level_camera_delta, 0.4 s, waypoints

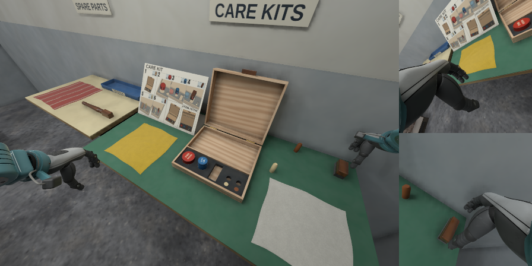R 584 433 342, 0 100 0, 63 0 77, 88, tips 15 -5 125, 23 98 126, 7 98 126. L -351 402 244, 0 100 0, 0 0 -100, 61, tips 15 -9 124, 24 -85 125, 6 -85 125. Base. Head 0 43. Camera 1336, 0 68 74, 100 0 0

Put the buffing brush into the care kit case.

R507513500500500500499t500501500i500500500m500500500 L500500500500500500501t500500500i500500500m501500500 E500500
